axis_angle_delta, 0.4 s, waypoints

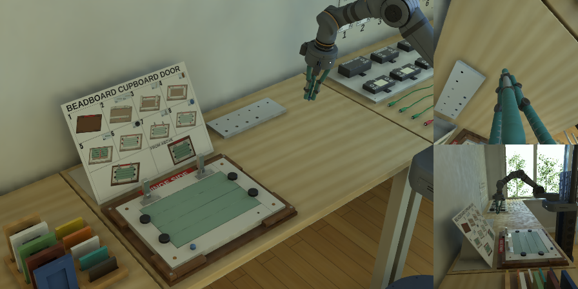R 666 31 843, 16 3 -99, -17 -98 -6, 14. Base. Camera -554 1390 1906, 64 -50 -58, -61 -79 0

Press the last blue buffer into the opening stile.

position: -8.2 13.0 0.8; rotation: 0.01 0.14 0.99 14.4; gripper: 0.8
base: 0.0 0.0 0.0
